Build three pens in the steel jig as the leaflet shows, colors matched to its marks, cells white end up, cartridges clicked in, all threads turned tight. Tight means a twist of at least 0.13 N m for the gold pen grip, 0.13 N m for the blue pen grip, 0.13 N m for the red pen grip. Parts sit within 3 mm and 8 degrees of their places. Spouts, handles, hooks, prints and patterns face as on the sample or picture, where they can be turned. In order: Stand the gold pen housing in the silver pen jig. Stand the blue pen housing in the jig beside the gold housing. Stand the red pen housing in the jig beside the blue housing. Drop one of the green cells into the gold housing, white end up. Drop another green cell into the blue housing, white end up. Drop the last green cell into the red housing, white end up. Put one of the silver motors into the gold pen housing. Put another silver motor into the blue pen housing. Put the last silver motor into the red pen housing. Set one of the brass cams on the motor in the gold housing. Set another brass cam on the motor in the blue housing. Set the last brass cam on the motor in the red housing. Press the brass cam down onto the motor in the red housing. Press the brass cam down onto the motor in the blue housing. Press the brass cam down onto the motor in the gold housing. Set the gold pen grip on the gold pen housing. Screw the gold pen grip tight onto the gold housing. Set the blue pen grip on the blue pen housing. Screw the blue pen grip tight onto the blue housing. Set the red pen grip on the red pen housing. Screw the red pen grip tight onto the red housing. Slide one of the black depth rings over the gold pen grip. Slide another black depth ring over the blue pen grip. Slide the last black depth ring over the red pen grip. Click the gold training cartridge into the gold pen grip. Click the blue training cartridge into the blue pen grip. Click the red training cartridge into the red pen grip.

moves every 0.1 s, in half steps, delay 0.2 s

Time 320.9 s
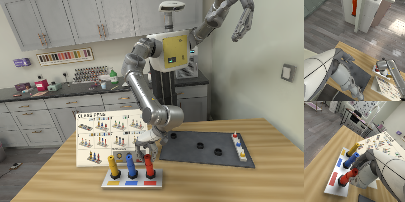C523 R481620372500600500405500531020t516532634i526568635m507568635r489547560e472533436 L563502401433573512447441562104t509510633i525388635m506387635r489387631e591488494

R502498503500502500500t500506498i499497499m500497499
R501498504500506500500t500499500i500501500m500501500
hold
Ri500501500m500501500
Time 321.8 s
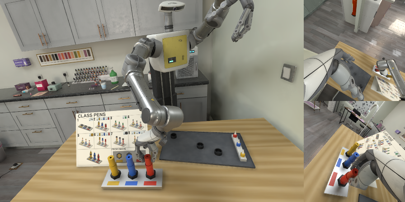C523 R481621372500600500405500530026t515529634i526571635m507571635r489547560e471532436 L563502401433573512447441562104t509510633i525388635m506387635r489387631e591488494

R502494506500406500500i500501500r500499501
R501496504500406500500t500501500r500498504
R501496504500406500500m500501500r500499506
R502496503499408498500r500499506
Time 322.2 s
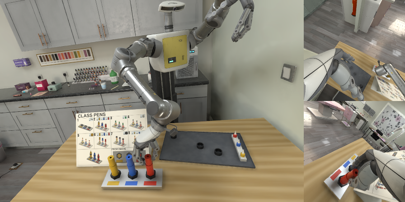C523 R481621372500600500406500466029t515528634i526573635m507572635r489546561e457521438 L563502401433573512447441562104t509510633i525388635m506387635r489387631e591488494

R501496504500406497500r500499505
R500496503502406499500r500499504
R500496503500408500500r500499503e451480525
R500496503499408498500
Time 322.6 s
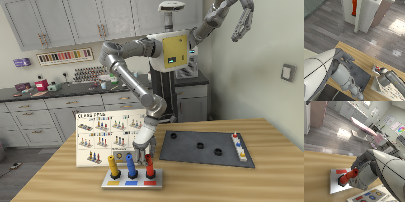C523 R481620372500600501449500414029t515528634i526573635m507573635r489544568e443515444 L563502401433573512447441562104t509510633i525388635m506387635r489387631e591488494

R501496504500412497500
R498496501498442497500r500500501e484496509
R499494498498478497500
hold
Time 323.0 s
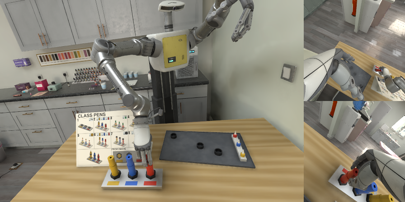C523 R481620373499600500514500401029t515528634i526573635m507573635r489543571e435512448 L563502402433573512447441562104t509510633i525388635m506387635r489387631e592488494

hold
hold
hold
R501498504500494500500t500501501i500496500m500497500
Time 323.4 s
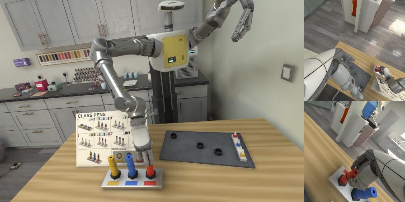C523 R481620372500600500515500401029t515528634i526573635m507573635r489544571e436512448 L563502401433573512447441562104t509510633i525388635m506387635r489387631e592488494

R501498504500488500500t500503501i500495500m500495500
Rt501504500i500495500
Rt501505500i500494500m500495500
Rt500502500i500499500m500499500
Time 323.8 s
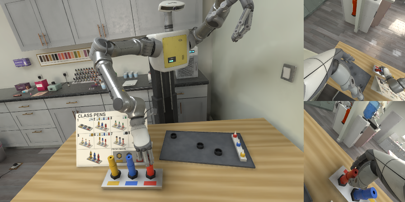C523 R481620372500600501520501402024t515530635i526570636m507570635r489544571e435512448 L563502401433573512447441562104t509510633i525388635m506387635r489387631e592488494

Rt501510497i499496498m500497498r500500499
Rt502518494i498493497m499494497r500500497
Rt502523492i498489496m499490496
R502498506500508500500t502521493r500500497
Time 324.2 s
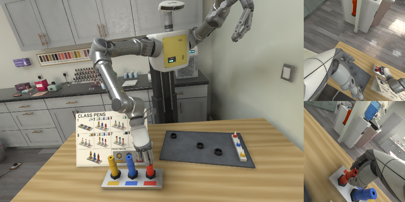C523 R481620372500600501520501402021t515532634i526569635m507569635r489544570e435512448 L563502401433573512447441562104t509510633i525388635m506387635r489387631e592488494

R502498506500520500500t502520494r500500497
R502498506500550500500t501520494r500500497e514514492
R501498504498582501500t501520494r500500497
R501496502498602501500t501520494r500501497
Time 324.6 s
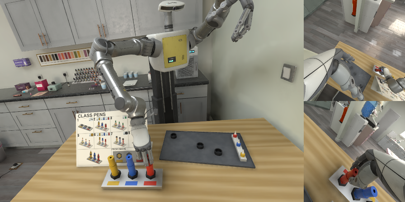C523 R481620373501600501503501400020t516532634i526568635m506568635r489544566e436512447 L563502401433573512447441562104t509510633i525388635m506387635r489387631e591488494

R503496500500610503500t501520494r500501497
R501498502500612503500t501520494r500501497
R501498502501612502500t501520494
R501498504501610502500t501520494r500501498
